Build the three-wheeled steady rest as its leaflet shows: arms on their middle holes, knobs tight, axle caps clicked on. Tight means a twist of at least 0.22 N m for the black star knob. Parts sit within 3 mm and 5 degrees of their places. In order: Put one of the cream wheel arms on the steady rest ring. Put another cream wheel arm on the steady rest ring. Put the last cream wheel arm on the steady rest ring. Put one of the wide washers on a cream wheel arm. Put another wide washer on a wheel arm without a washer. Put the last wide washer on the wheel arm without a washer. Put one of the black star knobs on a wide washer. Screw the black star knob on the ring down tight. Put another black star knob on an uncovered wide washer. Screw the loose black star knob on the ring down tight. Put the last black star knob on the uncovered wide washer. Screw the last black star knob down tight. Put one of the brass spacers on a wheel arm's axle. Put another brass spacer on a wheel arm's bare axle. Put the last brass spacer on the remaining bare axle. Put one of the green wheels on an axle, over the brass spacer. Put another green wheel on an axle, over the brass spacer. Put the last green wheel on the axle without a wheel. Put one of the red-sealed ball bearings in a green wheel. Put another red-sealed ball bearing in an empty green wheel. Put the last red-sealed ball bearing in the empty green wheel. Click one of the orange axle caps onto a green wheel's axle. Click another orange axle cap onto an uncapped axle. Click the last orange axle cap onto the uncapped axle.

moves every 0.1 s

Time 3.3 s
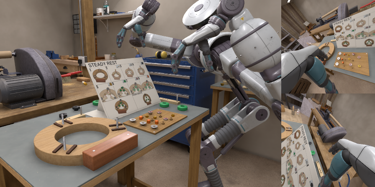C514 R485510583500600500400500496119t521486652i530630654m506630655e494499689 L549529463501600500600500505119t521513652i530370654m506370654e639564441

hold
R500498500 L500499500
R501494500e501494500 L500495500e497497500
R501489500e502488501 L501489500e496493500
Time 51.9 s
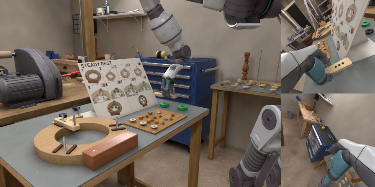C514 R633452628500600500496500600119t521486652i530630654m506630655e736448606 L537576549500600500550499586026t517466653i533422654m509418655e498430543

L473490455499482500500t508476493i499507498m499514494e485479454
L472491453499482501500t513474493i499501500m498518493e499466471
L469489454499481502500t521472494i500501500m497518493e502464471
L468490455499480501500t509479494i499508497m498516494e500470465
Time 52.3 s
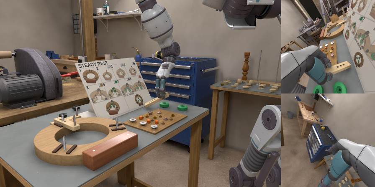C514 R633452628500600500496500600119t521486652i530630654m506630655e736448606 L525572530501600501527499596019t526461652i533425653m509418655e494419526

L467491455499480501500t499482495i500506499m499517494e503471468
L466491456499481501500t494485495e506471474
L466492457499481500500t496493498i500501500m501504500e507474477
L469492463499484500500t496515505i501494502m501492505
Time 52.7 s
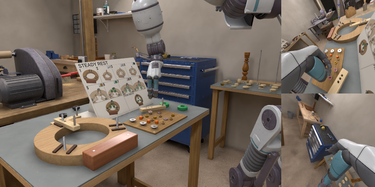C514 R632452628500600500496500600119t521486652i530630654m506630655e736448606 L513569514501600501503499600000t525446648i533430652m508434649e495407513

L483496478499491501500t497512505i501497502m501495505
L494498494t498509504i501498502m501499503
Lt499499502i500502501
Li500504500m500505500
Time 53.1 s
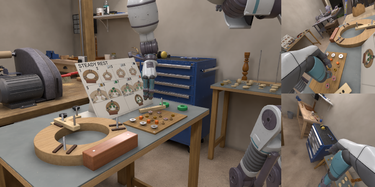C514 R633452628500600500496500600119t521486652i530630654m506630655e736448606 L507567506500600500491500600007t522456653i534427654m509430654e496405510

Lt500496500i500504500m500505500
Lt500495500i500505500
Lt500502500i500499500m500495500
Lt500507500i500495500m500490500
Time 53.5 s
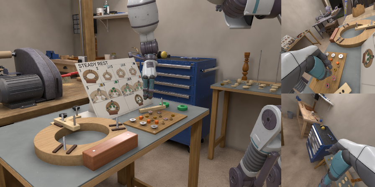C514 R633452628500600500496500600119t521486652i530630654m506630655e736448606 L507567506500600500491500600000t522452653i534431655m509434654e496405510

Lt500511500i500490500m500487500
Lt500512500i500489500m500488500
Lt500512500i500489500m500489500
Lt500511500i500489500m500489500
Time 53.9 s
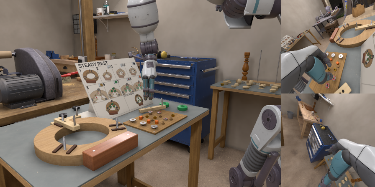C514 R633452628500600500496500600119t521486652i530630654m506630655e736448606 L507567506500600500491500600022t521463653i534421654m509420654e496405510

Lt500509500i500491500m500491500
hold
hold
hold
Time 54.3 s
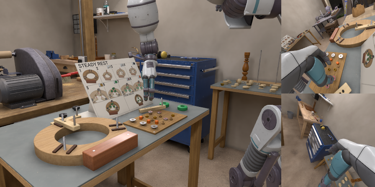C514 R633452628500600500496500600119t521486652i530630654m506630655e736448606 L507567506500600500491500600043t521474653i534410654m509410654e496405510

Lt500501500i500499500
L500497500t500502500m500499500
L500494500i500499500
L500489502t500501500i500499500
L501488505500499500500
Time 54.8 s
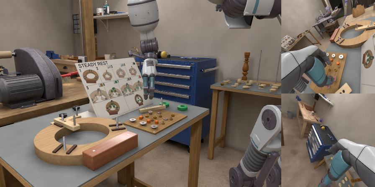C514 R632452628500600500496500600119t521486652i530630654m506630655e736448606 L507565506500600500491500600046t521475653i534409654m509409654e497402510

L504494513500497500500
L507504521500495500500
L510515526500493500500
L515521527500492499500
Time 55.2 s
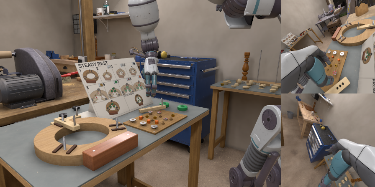C514 R633452628500600500496500600119t521486652i530630654m506630655e736448606 L510566514499600500484500599046t521475653i534409654m509409654e495406510

L519519527500492499500
L522513525501492500500
L521508521501493500500
L517506515501495499500
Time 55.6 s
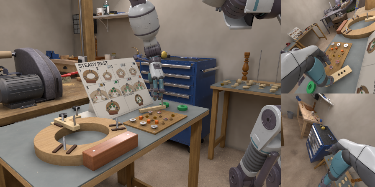C514 R632452628500600500496500600119t521486652i530630654m506630655e736448606 L518572524499600500473500596046t521475653i534409654m509409654e490417512

L510507509500497499500
L503508503
L500507501
L500504500501500500500
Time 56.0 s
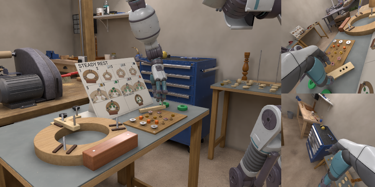C514 R632452628500600500496500600119t521486652i530630654m506630655e736448606 L521575527500600499471501596046t521475653i534409654m509409654e488422512

L500501500
hold
L500500500
hold
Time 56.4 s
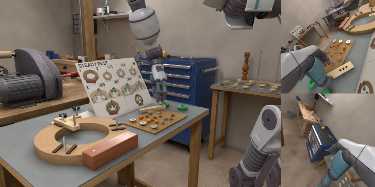C514 R633452628500600500496500600119t521486652i530630654m506630655e736448606 L521575527500600500471500596046t521475653i534409654m509409654e488422512

hold
L498507501495500495500
L497514502492500491500
L497518501492500492500
